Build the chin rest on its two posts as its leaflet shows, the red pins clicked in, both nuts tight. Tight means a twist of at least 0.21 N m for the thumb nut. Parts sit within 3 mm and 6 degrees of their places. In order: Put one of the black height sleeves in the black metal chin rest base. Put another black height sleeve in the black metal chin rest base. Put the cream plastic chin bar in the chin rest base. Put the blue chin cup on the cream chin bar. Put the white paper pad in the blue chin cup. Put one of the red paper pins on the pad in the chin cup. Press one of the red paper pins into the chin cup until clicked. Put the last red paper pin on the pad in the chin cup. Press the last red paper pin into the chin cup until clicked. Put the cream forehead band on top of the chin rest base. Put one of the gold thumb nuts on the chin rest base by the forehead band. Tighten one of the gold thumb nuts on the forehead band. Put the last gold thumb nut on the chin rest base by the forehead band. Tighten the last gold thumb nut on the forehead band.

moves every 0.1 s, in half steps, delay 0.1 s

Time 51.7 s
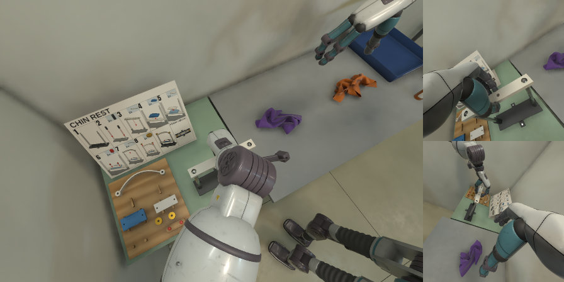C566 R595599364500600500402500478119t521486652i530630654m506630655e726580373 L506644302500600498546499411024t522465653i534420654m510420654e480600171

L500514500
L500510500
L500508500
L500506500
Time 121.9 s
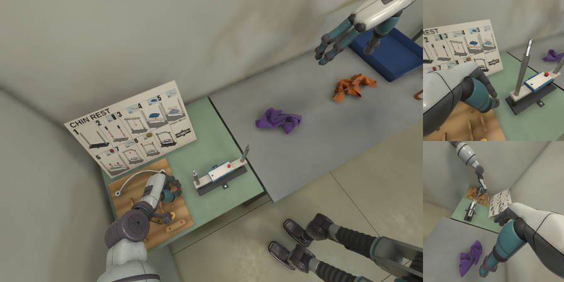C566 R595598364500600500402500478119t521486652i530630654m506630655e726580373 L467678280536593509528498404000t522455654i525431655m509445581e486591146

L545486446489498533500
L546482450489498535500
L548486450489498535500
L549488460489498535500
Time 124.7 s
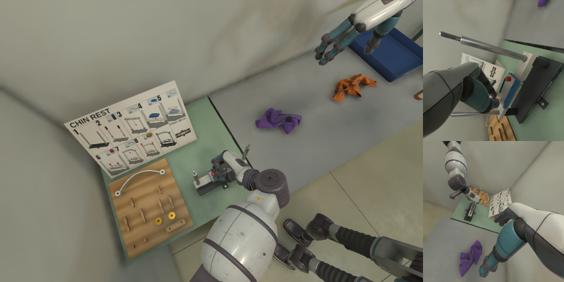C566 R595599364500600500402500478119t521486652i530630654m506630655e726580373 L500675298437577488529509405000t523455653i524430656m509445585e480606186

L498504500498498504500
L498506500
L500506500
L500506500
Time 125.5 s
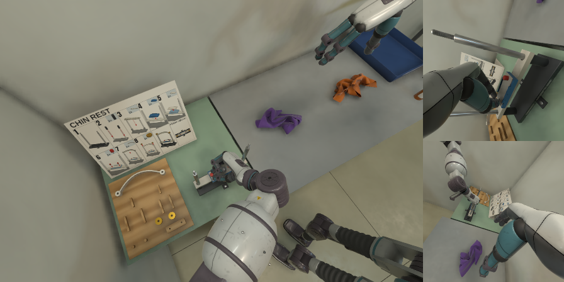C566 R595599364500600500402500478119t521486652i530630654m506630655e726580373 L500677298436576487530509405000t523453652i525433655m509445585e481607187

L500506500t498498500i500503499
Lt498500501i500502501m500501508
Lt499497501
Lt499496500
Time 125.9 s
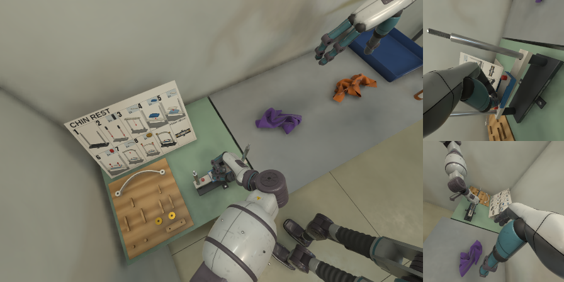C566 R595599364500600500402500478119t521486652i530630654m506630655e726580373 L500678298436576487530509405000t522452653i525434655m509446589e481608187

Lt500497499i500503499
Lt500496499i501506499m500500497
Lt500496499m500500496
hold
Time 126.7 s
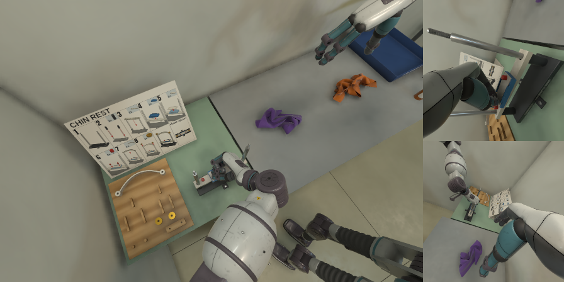C566 R595599364500600500402500478119t521486652i530630654m506630655e726580373 L499678297436576486531509405000t521452654i525434655m509446588e481608187

L469504495503482506500t500513500i498484501
L471510494503484506500i498484500
L478508496500488504500i499491499
L486504497500492504500i500498499
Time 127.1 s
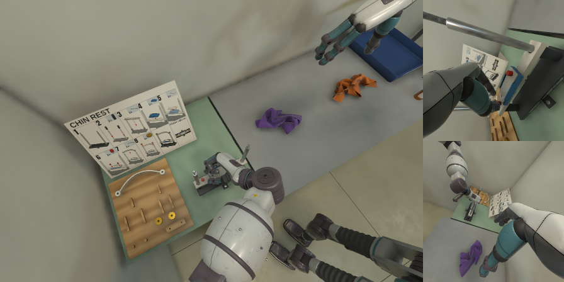C566 R595599364500600500402500478119t521486652i530630654m506630655e726580373 L493678296436574481541512409012t521465654i523418656m509446593e481610188

hold
hold
hold
hold
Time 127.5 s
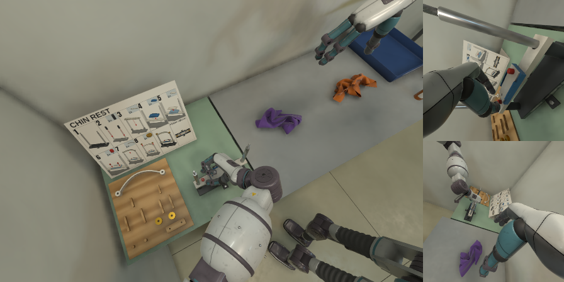C566 R595599364500600500402500478119t521486652i530630654m506630655e726580373 L492678296435573479543512410013t521465654i523418655m509446593e481610188

L494508497t500498500i500502500
L487516493t500494499i500505499m500500499
L487522493t500498500i500502500m500500501e499500492
L490520495
L494512497m500500501
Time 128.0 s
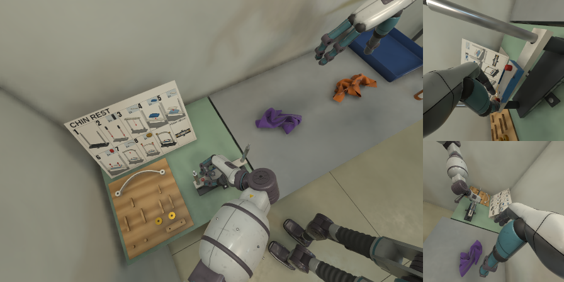C566 R595599364500600500402500478119t521486652i530630654m506630655e726580373 L490682294435573479543512410008t521462653i523421655m509446593e481611187

hold
hold
Lt500498500i500502500
Lt500495500i500506500
Li501506500
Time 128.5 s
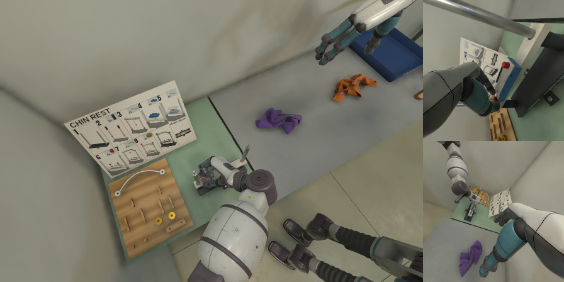C566 R595599364500600500402500478119t521486652i530630654m506630655e726580373 L490683294435573479543512410008t521462653i523421655m509446593e481611187

Lt501495500i501506500
Lt501495500i501506500
Lt501495500i501506500
Lt501497499i500503499m500500499
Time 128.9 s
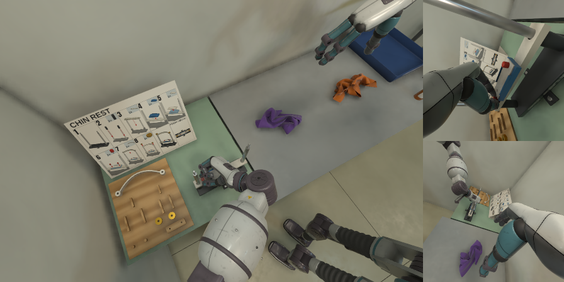C566 R595599364500600500402500478119t521486652i530630654m506630655e726580373 L490683294435573479543512410000t521458654i524428656m509446593e481611187

Lt502494497i501506497m500500497
Lt502492497i501507497m500501496
Lt502495498i501504498m500501496
Lt501497499i500503499m500500496
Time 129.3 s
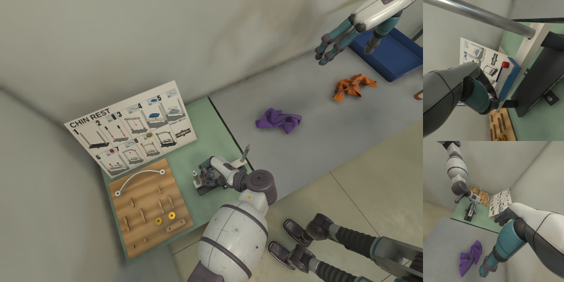C566 R595599364500600500402500478119t521486652i530630654m506630655e726580373 L489683294435573479543512410000t521457653i524429655m509446590e481611187

Lm500500496
hold
Lm500499498
hold
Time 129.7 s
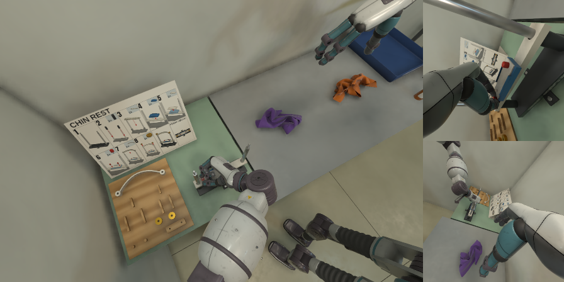C566 R595599364500600500402500478119t521486652i530630654m506630655e726580373 L489683294435573479543512410000t521457653i524428655m509445585e481611187

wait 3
L506482501
L512464499500500498500
L520462476502498496500
L525474446505498492500e499484448
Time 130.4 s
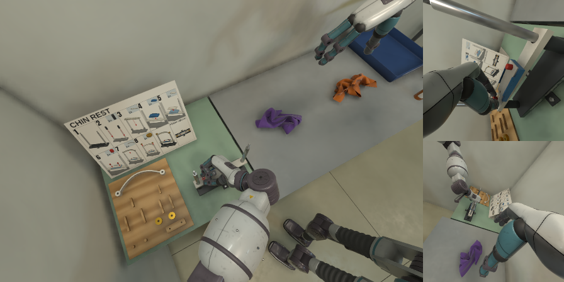C566 R595599364500600500402500478119t521486652i530630654m506630655e726580373 L491678294436574479543512410000t521457653i524428655m509445585e481609185

L527488419509498485500e502482411
L520496410512496479500e510480389
L503504419514494473500t501495499i501505499m500500499e518476380
L483506439517494470500t501494499m500500498e522468382
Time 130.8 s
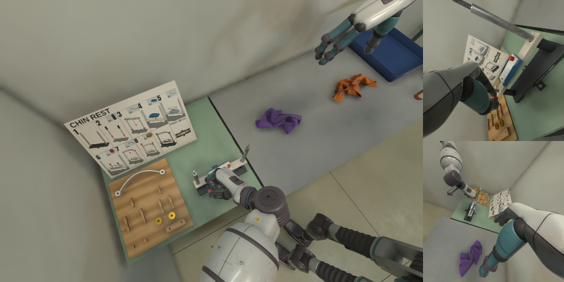C566 R595599364500600500402500478119t521486652i530630654m506630655e726580373 L497676277446583484546513412000t521457653i524428655m509445585e483605163

L470510456517496468500i501506498m500500497
L463512467517496468500t501493499i501507498m500500497
L457510472519494468500t501493498m500500497
L457512472519494466500i501506498m500499497
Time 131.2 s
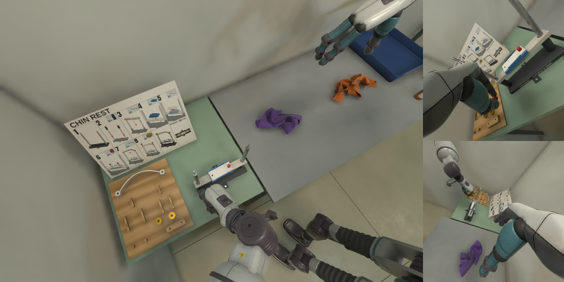C566 R595599364500600500402500478119t521486652i530630654m506630655e726580373 L492679269466594494552513416000t521457653i524429655m509445582e489598142

L457510472519496466500
L457512470519496468500
L457512470519496468500
L457514472519496468500
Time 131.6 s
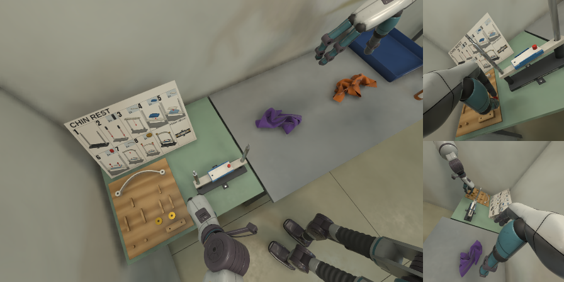C566 R595599364500600500402500478119t521486652i530630654m506630655e726580373 L484681263489599506558511419000t521457653i525429655m509444579e495593128

L460514473519494468500
L460516475519494468500
L462516479519496468500
L464516481519496468500
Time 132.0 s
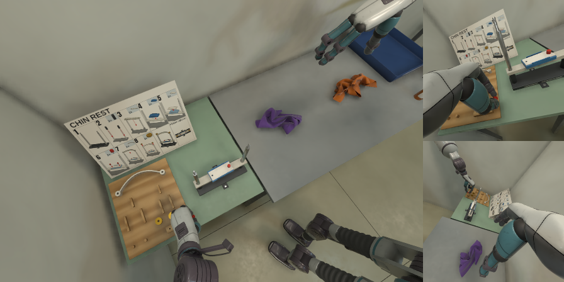C566 R595599364500600500402500478119t521486652i530630654m506630655e726580373 L477684258512597519563507423000t521457653i525429655m509444579e499590121

L469516487518494472500e500486498
L473516488514494477500
L475512492512496479500
L481514492510498481500t501496499i501504499
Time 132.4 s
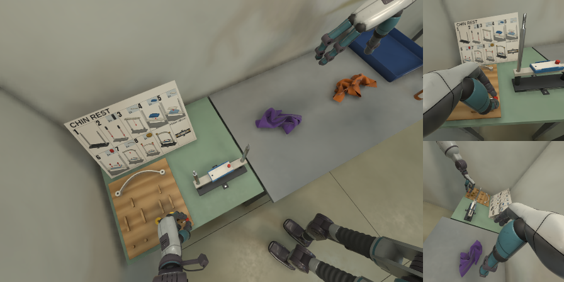C566 R595599364500600500402500478119t521486652i530630654m506630655e726580373 L472687255530590531567504426000t521457653i525429655m509444579e499588121

L481512494511496483500t501497499i500503499m500501502
L483512493511496483500m500501504
L483512491511496483500m500501504
L481514492510496481500m500500503
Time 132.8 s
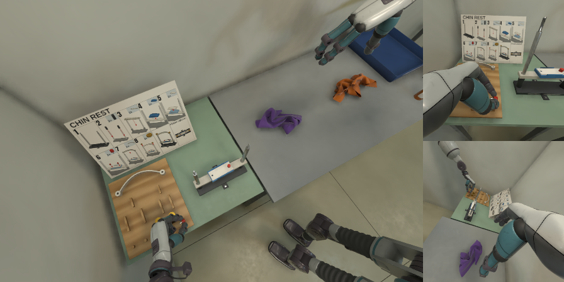C566 R595599364500600500402500478119t521486652i530630654m506630655e726580373 L468690254541583539569500427000t521457653i524428655m509445582e499590122

L479516492512496479500
L479520494514496481500
L481524494513496483500
L488528495509498485500
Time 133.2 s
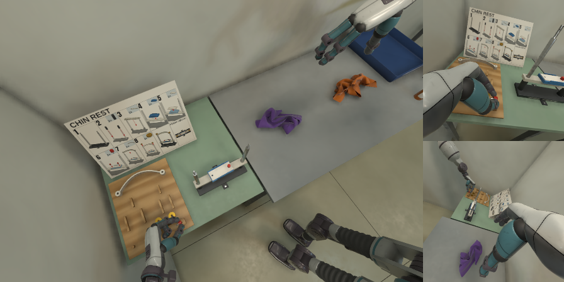C566 R595599364500600500402500478119t521486652i530630654m506630655e726580373 L464693253551572547570497429000t521457653i524428655m509445584e499598123

L494528497e505534506
L498520498
hold
hold
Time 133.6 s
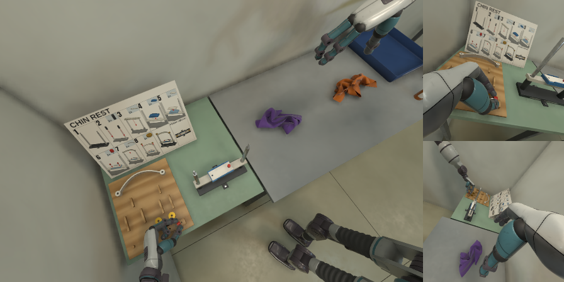C566 R594599364500600500402500478119t521486652i530630654m506630655e726580373 L463698252554568549570495429000t521457653i524428655m509445584e500603123

hold
hold
L498506502
L498512504
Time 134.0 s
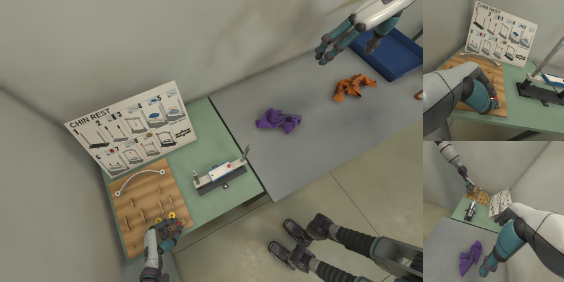C566 R595599364500600500402500478119t521486652i530630654m506630655e726580373 L463698252554568549570496429000t521457653i524428655m509445584e500603124

L498514502e504516500
L498510500e506518497
L500508498e506514497
L500502500
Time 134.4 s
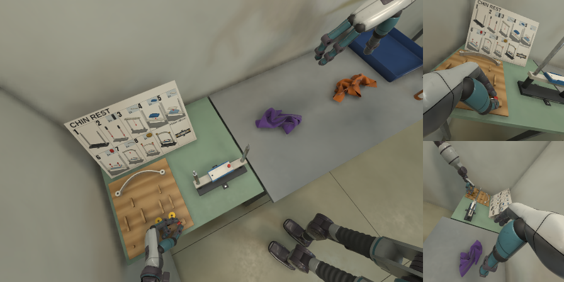C566 R595599364500600500402500478119t521486652i530630654m506630655e726580373 L463700253554568549570495429000t521457653i524428655m509445584e501606124

hold
Lt500498500m500500501
L500502500t500499500i500501500
Lt500501500i500499500m500500499
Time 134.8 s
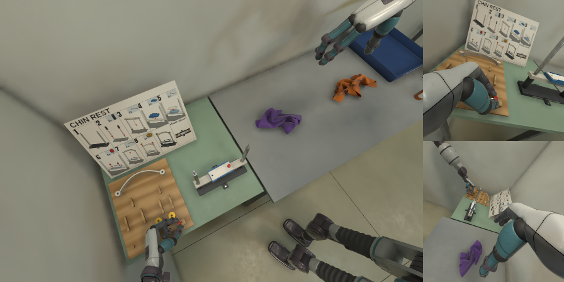C566 R595599364500600500402500478119t521486652i530630654m506630655e726580373 L463700253554568549570496429001t521458653i524428655m509445585e501606124

Lm500500499
Lt500501500i500499500
Lt500501500i500499500
Lt500504500i500496500
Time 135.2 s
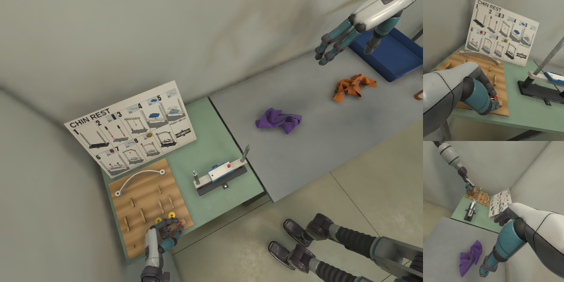C566 R595599364500600500402500478119t521486652i530630654m506630655e726580373 L463701253554568549570495429002t521459653i524427655m509445584e501606124

Lt499505500i499495500
Lt499505500i499496500
Lt500502500m500500502
Lt501500500i500499500m500501504
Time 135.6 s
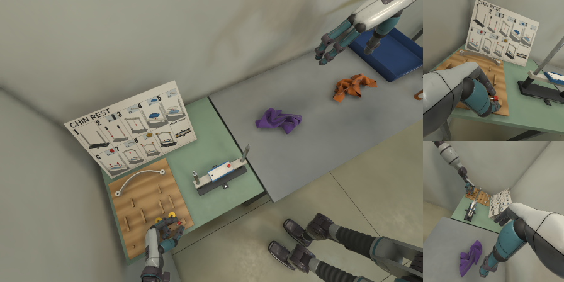C566 R595599364500600500402500478119t521486652i530630654m506630655e726580373 L463701253554568549570495429010t521464653i523422655m509445584e501606124

Li500499500m500502505
Lm500501505
Lm500500503
Lm500500503
Lm500499502
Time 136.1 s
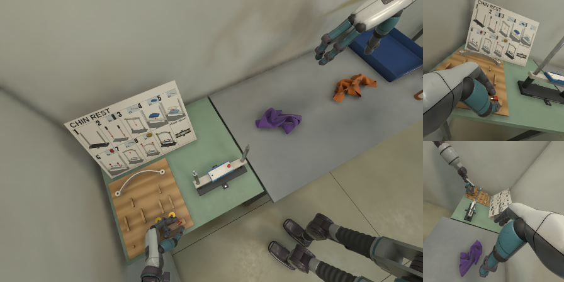C566 R595599364500600500402500478119t521486652i530630654m506630655e726580373 L463701253554568549570495429009t521463653i523421655m509447591e501606124

Lm500499502
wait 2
L500480502
L500462502498500502500
L502466502491500511500
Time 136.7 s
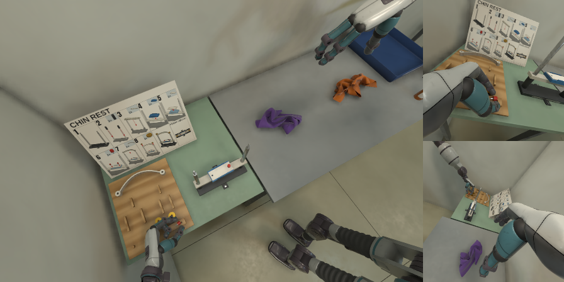C566 R594599364500600500402500478119t521486652i530630654m506630655e726580373 L463698253554568549570496429009t521463653i523421655m509446592e501604123

L504482502483500518500
L505490506484500520500
L502494504484500520500
L504496504484500520500
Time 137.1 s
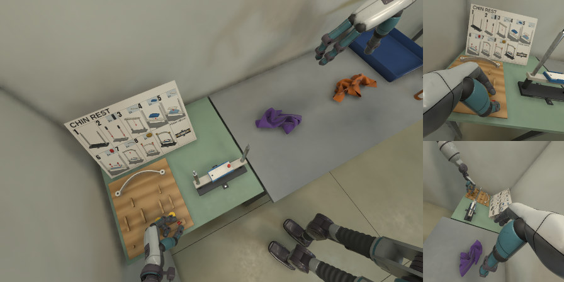C566 R595599364500600500402500478119t521486652i530630654m506630655e726580373 L463695253545579541571497430009t522463653i523421655m509446592e499596123

L504494504486500519500
L504496504485500517500
L504496504485500517500
L507496505484500522500
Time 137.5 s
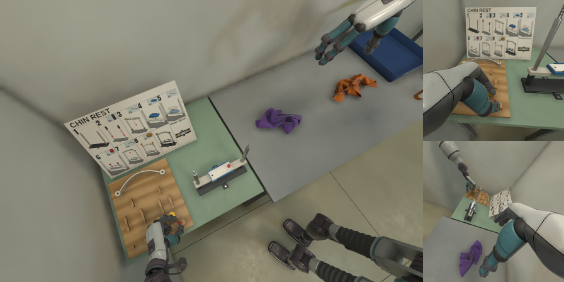C566 R595599364500600500402500478119t521486652i530630654m506630655e726580373 L464694253533589532572498430009t522463653i523421655m509446592e498592123

L506496503480500524500
L505496506476500526500
L505494506476500528500
L507496507477500530500
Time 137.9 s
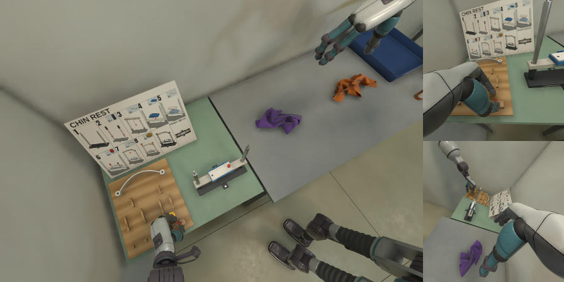C566 R595599364500600500402500478119t521486652i530630654m506630655e726580373 L464694254516597518572501431009t522463653i523421655m509446592e497594124

L507498505477500530500
L507498507477500530500
L507500507474500528500
L507502505474500528500
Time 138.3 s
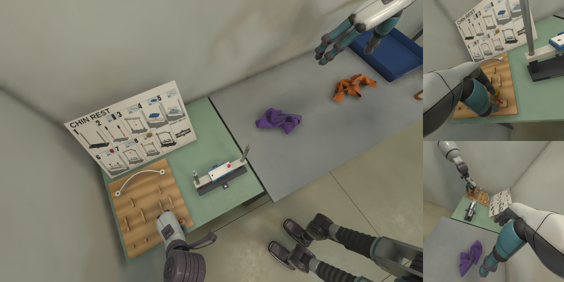C566 R595599364500600500402500478119t521486652i530630654m506630655e726580373 L464693254495600502572505430009t522463653i523421655m509446592e495597129

L507504505474500528500
L508504505475500530500
L509506507475500530500
L508506505474498528500e481526554
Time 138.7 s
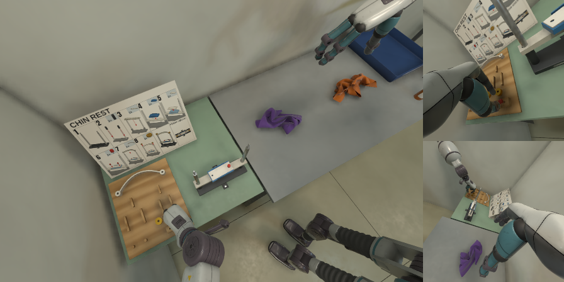C566 R595599364500600500402500478119t521486652i530630654m506630655e726580373 L464693255473595484571508430009t522463653i523421655m509446592e492603138

L508506505474498528500e481526556
L507506505474500528500e483528558
L508510505474500528500
L507508505474500528500
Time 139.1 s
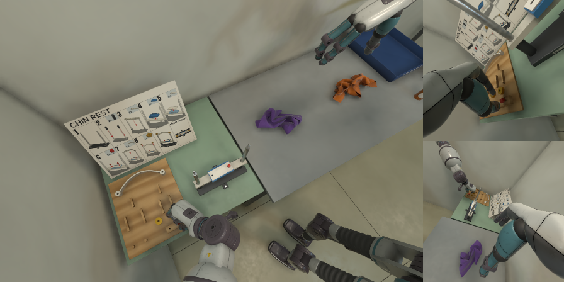C566 R595599364500600500402500478119t521486652i530630654m506630655e726580373 L465693255455584468570510429009t522463653i523421655m509446592e488609149

L507508505474500528500
L506508503478500524500
L506508503482500520500
L502512502485498515500
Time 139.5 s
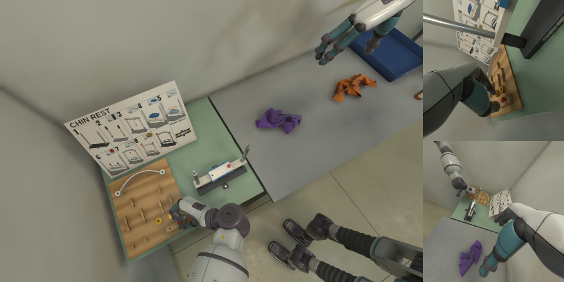C566 R595599364500600500402500478119t521486652i530630654m506630655e726580373 L465694256441568456568512427009t522463653i523421655m509446592e487615159

L502518502491498509500e498514528
L502518500496500504500e497506516
Le499502506
hold
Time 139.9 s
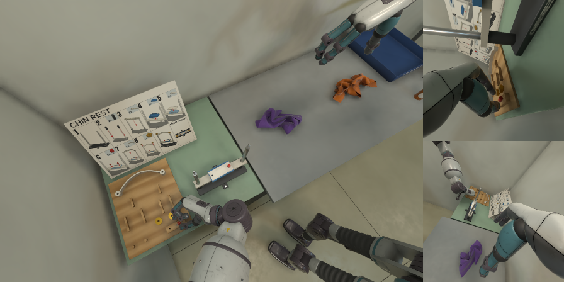C566 R595599364500600500402500478119t521486652i530630654m506630655e726580373 L466697256437561452567512427009t522463653i523421655m509446592e487617163

hold
hold
hold
L500502500
L500508500
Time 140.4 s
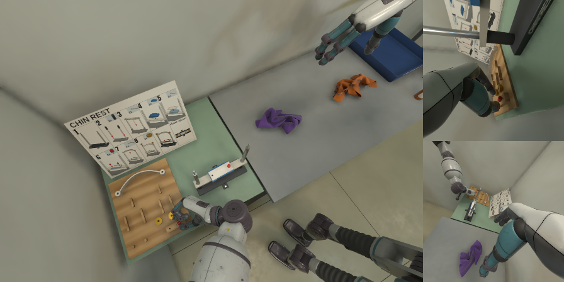C566 R595599364500600500402500478119t521486652i530630654m506630655e726580373 L466697256437561452567512427009t522463653i523421655m509446592e487617163

L500514500498500502500
L500518500
L500516500
L500510500
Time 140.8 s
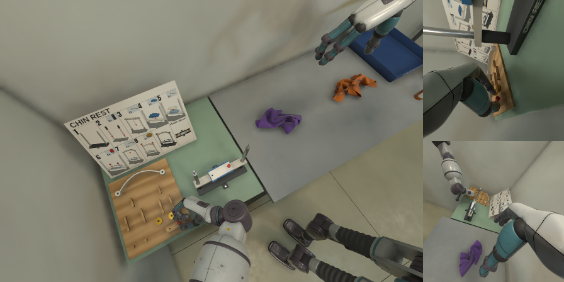C566 R595599364500600500402500478119t521486652i530630654m506630655e726580373 L466699256436560452567512427009t522463653i523421655m509446592e487619164

hold
hold
Lt500497500i500504500
Lt501496500i501505500
